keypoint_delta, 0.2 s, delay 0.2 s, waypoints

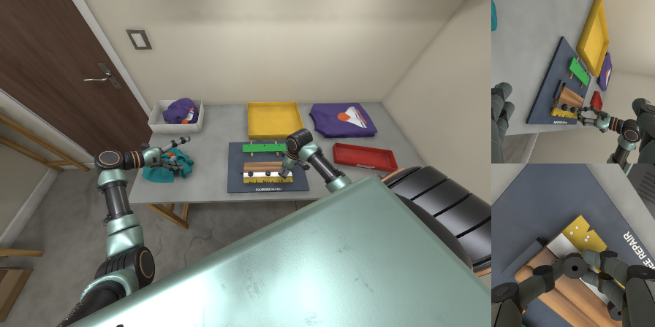R 195 696 390, 0 100 0, -60 0 -80, 16, tips 0 -17 144, 12 17 146, -12 15 145. L -256 545 389, 70 50 51, 41 -86 30, 126, tips 0 75 145, 12 -74 147, -12 -74 147. Base. Camera 1554, 0 85 53, 100 0 0

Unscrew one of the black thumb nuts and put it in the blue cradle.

R498499500470500502531500498t500499500i500501500m500501500 L500500500 B499500500
